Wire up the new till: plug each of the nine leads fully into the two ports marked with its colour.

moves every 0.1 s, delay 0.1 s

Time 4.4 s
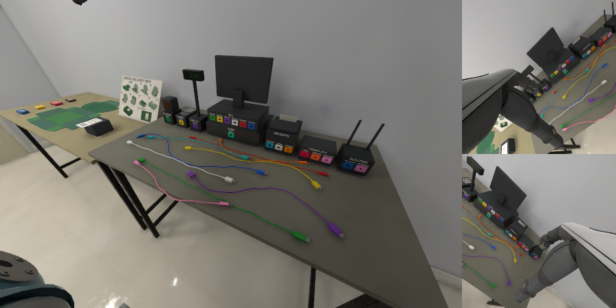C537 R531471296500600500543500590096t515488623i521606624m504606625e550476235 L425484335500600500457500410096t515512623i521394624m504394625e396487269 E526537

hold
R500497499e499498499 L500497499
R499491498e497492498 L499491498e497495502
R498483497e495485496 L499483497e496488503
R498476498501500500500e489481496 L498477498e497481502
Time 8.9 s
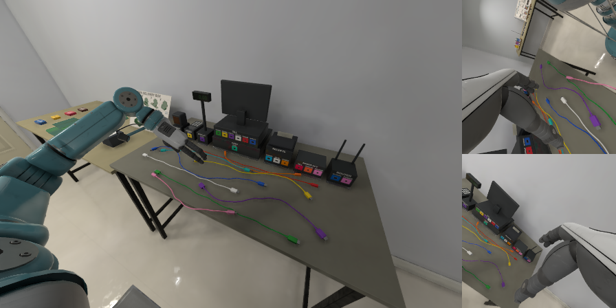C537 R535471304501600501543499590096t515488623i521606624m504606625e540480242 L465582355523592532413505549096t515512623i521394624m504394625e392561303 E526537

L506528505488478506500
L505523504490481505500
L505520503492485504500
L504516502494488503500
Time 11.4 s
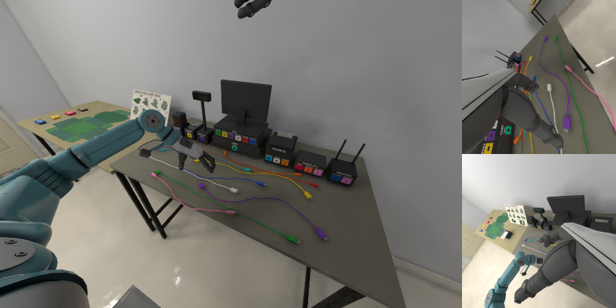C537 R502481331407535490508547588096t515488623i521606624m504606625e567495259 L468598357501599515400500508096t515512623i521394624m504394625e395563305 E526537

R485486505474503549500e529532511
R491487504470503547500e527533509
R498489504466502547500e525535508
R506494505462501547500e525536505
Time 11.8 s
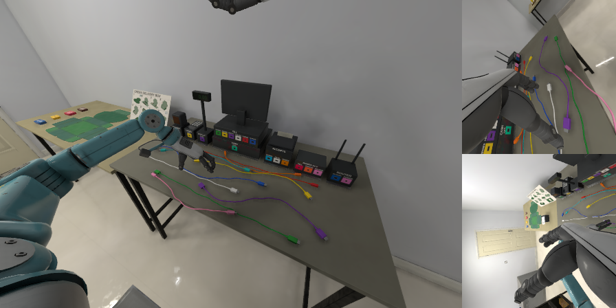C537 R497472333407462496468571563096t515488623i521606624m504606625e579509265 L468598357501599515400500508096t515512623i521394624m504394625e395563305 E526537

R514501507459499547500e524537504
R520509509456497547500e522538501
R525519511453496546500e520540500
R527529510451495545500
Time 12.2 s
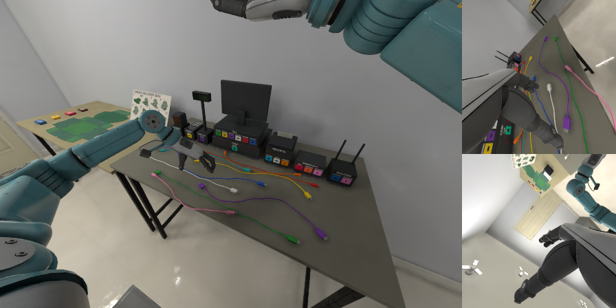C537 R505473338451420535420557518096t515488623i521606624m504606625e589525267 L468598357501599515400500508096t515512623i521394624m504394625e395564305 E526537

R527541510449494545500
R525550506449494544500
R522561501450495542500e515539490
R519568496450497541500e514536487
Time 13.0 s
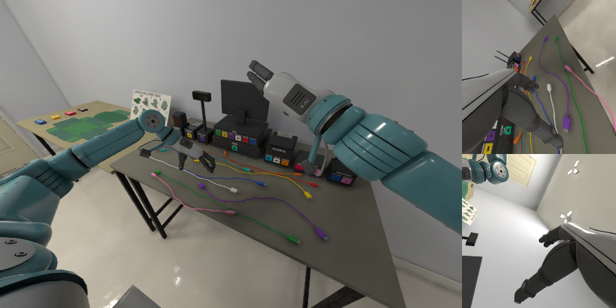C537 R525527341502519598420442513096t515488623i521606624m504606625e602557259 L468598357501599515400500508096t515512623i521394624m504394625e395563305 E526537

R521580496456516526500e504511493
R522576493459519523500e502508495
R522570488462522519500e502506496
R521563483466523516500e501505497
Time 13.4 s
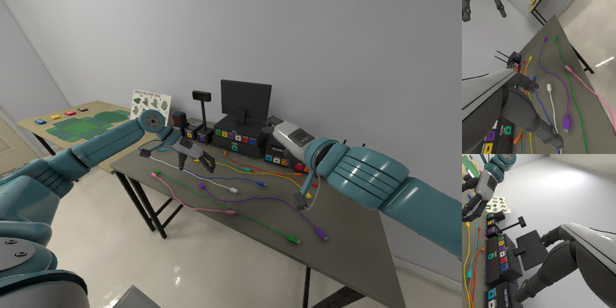C537 R534563337505575566453443568096t515488623i521606624m504606625e604563255 L468598357501599515400500508096t515512623i521394624m504394625e395563305 E526537

R520556480471522513500e501504497
R519548479475521510500e502504497
R517539479479519507500e501503498
R514532481482517505500e500503499
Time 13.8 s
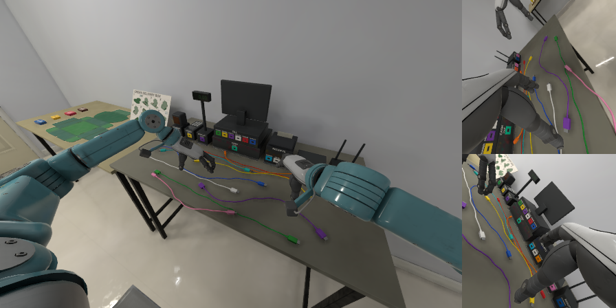C537 R543586327504596529488472595096t515488623i521606624m504606625e605565253 L468598357501599515400500508096t515512623i521394624m504394625e395563305 E526537

R511525483485514504500e500502499
R509519485489511502500e500502499
R507513489492508501500e500501499
R504508493495505501500e500501500
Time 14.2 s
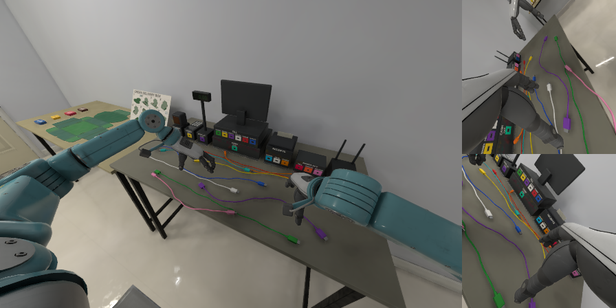C537 R547597319503600509508491599096t515488623i521606624m504606625e605566253 L468598357501599515400500508096t515512623i521394624m504394625e395563305 E526537

hold
hold
hold
R500500500
R500501500t500501500i500499500m500499500 L500501500t500499500i500501500m500501500
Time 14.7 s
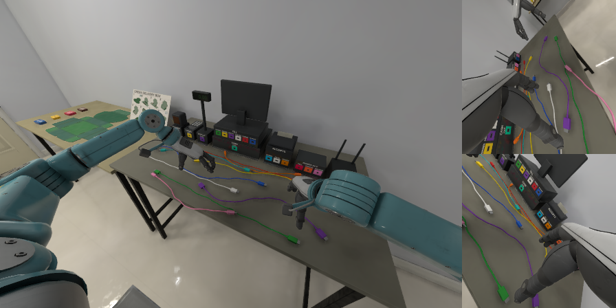C537 R548598318502600506511494599096t515488623i521606624m504606625e605566253 L468598357501599515400500508096t515512623i521394624m504394625e395563305 E526537

R500510500t500506501i500494501m500493500 L500510500500499500500t500494501i500506501m500507500
R500522500t500511501i500489501m500488500 L500523500t500489501i500511501m500512500
R500530500500501500500t500515501i500486501m500488500 L500531500t500485501i500514501m500512500
R500530500t500512500i500488500m500488500 L500531500t500487500i500512500m500512500
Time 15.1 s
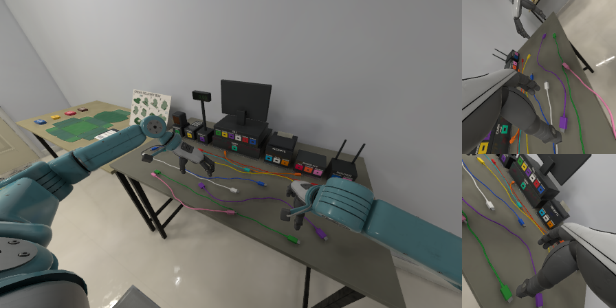C537 R548604318502600505511494599086t515496624i521596626m504597625e605569251 L468604357501599515400500507086t515504624i521404626m504403625e395564304 E526537

R500521500t500506500i500497500m500498500 L500522499t500488500i500511500m500512500
Rm500499500 Lt500488500i500511500m500512500
Rt500502500i500499500m500499500 Lt500487500i500512500m500512500
Rt500513500i500491500m500495500 L500500500t500489500i500512500m500512500
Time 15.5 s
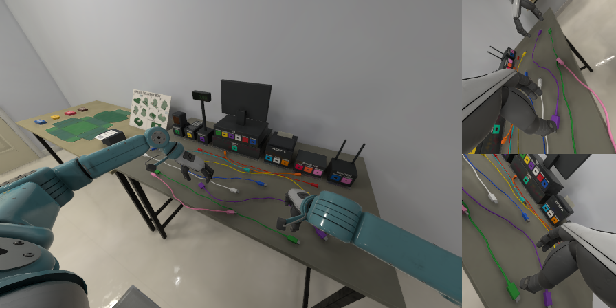C537 R548611318503600505512494599071t515505624i521590626m504592625e604573249 L468611357501599515400500507055t515488624i521418626m504418625e395567303 E526537

Rt500501500i500498500m500497500 Lt500490500i500512500m500512500
Ri500501500m500498500 Lt500491500i500511500m500512500
Ri500503500 Lt500492500i500506500m500505500
Lt500497500i500504500m500504500 B505501500
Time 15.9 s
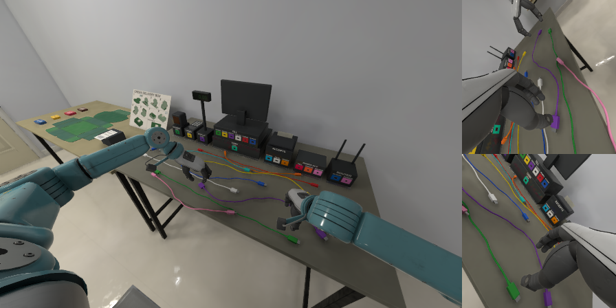C537 R548611318503600505512494599065t515508624i521587626m504588625e605573249 L468611357501599515400500507028t515476625i521433626m504432625e395567303 E526537

Lm500501500 B516503500
Lt500494498i500506498m500504499 B530506499
Lt500499500i500501500m500501500 B543508499
Lt500499500i500499500 B552510499
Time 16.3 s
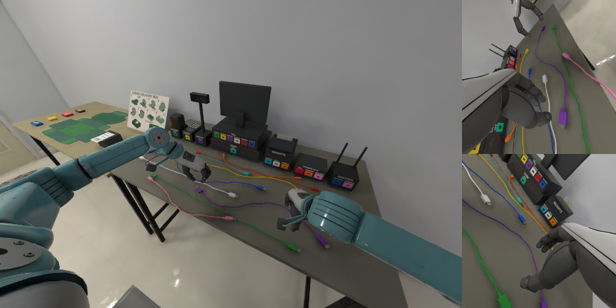C537 R548611318503600506512494599067t515506624i521588626m504588625e604573248 L468611357501599515400500507019t515471624i521438625m504435625e394567301 E526537

B557511499
B560511499
Li500499500 B559511499
B555511499
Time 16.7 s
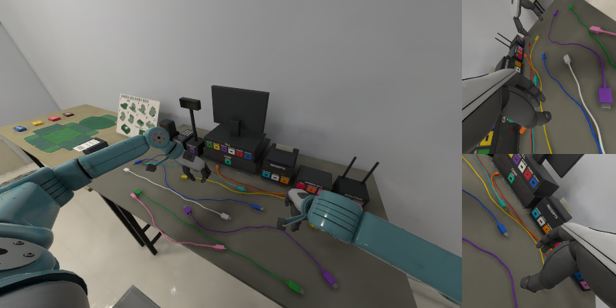C537 R548611318503600505512494599067t515506624i521588626m504588625e604573246 L468611357501599515400500507021t515472624i521436625m504435625e394567300 E526537

B548509499
L499499499 B538507499
B525505499
B512502500
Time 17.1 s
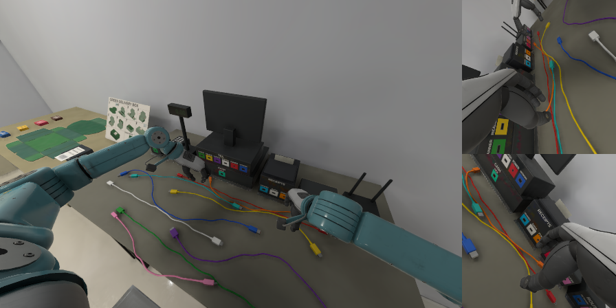C537 R548611318502600505512495599067t515506624i521588626m504588625e604573247 L468612356501599515400500507022t515472624i521435625m504435625e394567301 E526537

hold
hold
hold
hold
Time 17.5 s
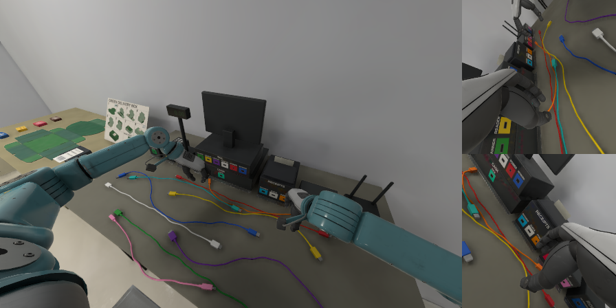C537 R548611318503600506512494599067t515506624i521588626m504588625e604573250 L468611357501599515400500507022t515472624i521435625m504435625e395567304 E526537

hold
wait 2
E488504
E462513
E431523
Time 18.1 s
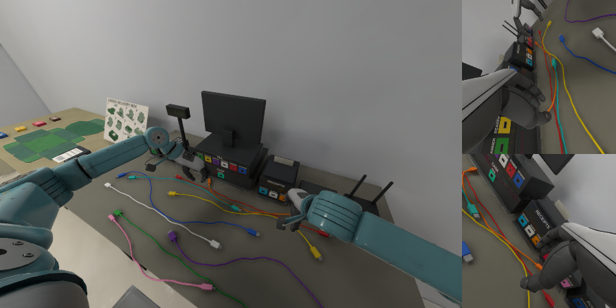C537 R547611318502600505511494599067t515506624i521588626m504588625e604573250 L467611356501599515400500506022t515472624i521435625m504435625e394567302 E525537

E412529
E413529
E437521
hold
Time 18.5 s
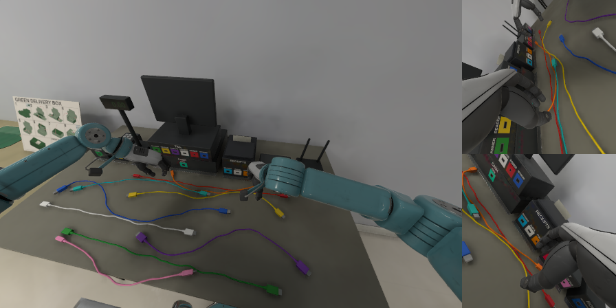C543 R516608329501600506479494598067t515506624i521588626m504588625e592571283 L428609340496599515403500474022t515472624i521435625m504435625e376565266 E507543

hold
hold
hold
hold
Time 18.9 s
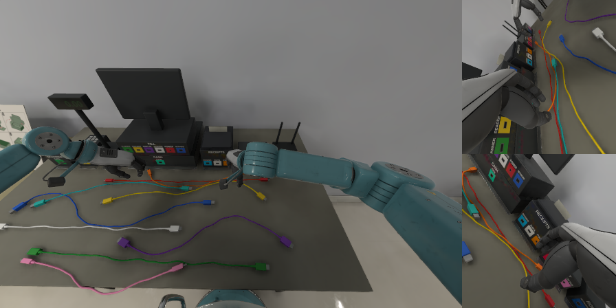C545 R504608331500600506467494594067t515506624i521588626m504588625e585570294 L415608331494599514407500463022t515472624i521435625m504435625e373564251 E500546

hold
R501500504 L501500511
R503500509 L503500522
R504500511 L505500526500501500500
R503500509 L504499523
